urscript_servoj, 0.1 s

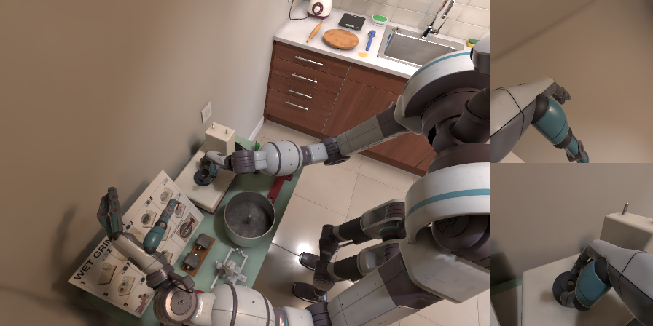R joints 32 12 -38 99 -15 -79 97, 718 -11 100, 38 34 -86, 68 -73 1, 27, tips 23 25 153, 22 90 154, 9 54 88. L joints 23 21 17 103 107 -43 7, 692 319 467, 33 -94 12, -84 -35 -41, 119, tips 21 14 152, 30 -130 154, 6 -130 154. Torso joints 550. Base. Camera 384 512 1030, 16 -56 -81, -94 -34 4
servoj([0.5516, 0.2082, -0.6701, 1.7279, -0.2603, -1.3727, 1.6876]) # right
rq_move(198) # right
set_thumb([0.023, 0.025, 0.153]) # right
set_index([0.022, 0.090, 0.154]) # right
set_middle([0.009, 0.054, 0.088]) # right
servoj([0.3970, 0.3624, 0.2936, 1.7990, 1.8653, -0.7572, 0.1179]) # left
rq_move(0) # left
set_thumb([0.021, 0.014, 0.152]) # left
set_index([0.030, -0.130, 0.154]) # left
set_middle([0.006, -0.130, 0.154]) # left
set_torso([0.550])
set_base([0.000, 0.000, 0.0000])

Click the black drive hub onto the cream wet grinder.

servoj([0.5515, 0.2030, -0.6717, 1.7036, -0.2638, -1.3590, 1.6927]) # right
rq_move(230) # right
set_thumb([0.023, 0.032, 0.152]) # right
set_index([0.023, 0.083, 0.153]) # right
servoj([0.4041, 0.3638, 0.2917, 1.7960, 1.8646, -0.7564, 0.1195]) # left
set_torso([0.549])
